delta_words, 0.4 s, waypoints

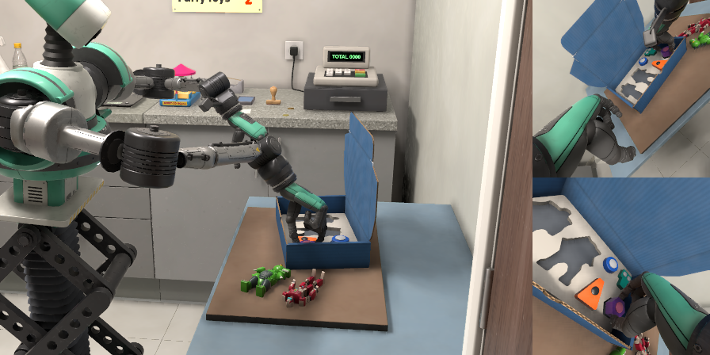R 91 593 1303, -3 97 -25, 100 4 7, 17, tips 16 24 124, 16 68 125, 7 45 63, -10 43 56, -22 42 50. L -38 507 1590, 0 100 0, -95 0 32, 39, tips 15 -9 125, 15 -84 125, 6 -44 74, -10 -40 66, -21 -39 59. Camera 654, 0 32 95, 100 0 0

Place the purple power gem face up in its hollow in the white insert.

R right 1 down 10 near 1 close 15t502525493i503474491m500500500r500499500l500500500 L right 0 open 1t500500500i500500500m500500500r500500500l500500500
